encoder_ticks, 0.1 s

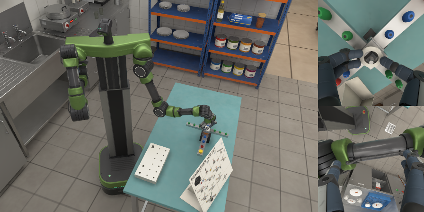R joints -4 81 128 -3 111 2, 253 -201 1519, 0 0 -100, 100 0 0, 126, tips 0 -75 146, 12 74 147, -12 74 147. L joints 59 17 96 -28 -84 -145, 295 697 974, -7 -2 -100, -19 98 0, 33, tips 0 25 129, 12 -23 130, -12 -26 131. Torso joints 704. Base. Camera 1565 55 2451, -72 14 -68, 16 99 3
1999,2970,3509,2015,3306,2074,126,0,-75,146,12,74,147,-12,74,147,2725,2242,3141,1731,1093,403,33,0,25,129,12,-23,130,-12,-26,131,704,0,0,2048

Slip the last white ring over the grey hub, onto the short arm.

1999,2970,3509,2015,3306,2074,126,0,-75,146,12,74,147,-12,74,147,2724,2245,3147,1731,1086,400,38,0,28,129,12,-26,130,-12,-29,131,704,0,0,2048
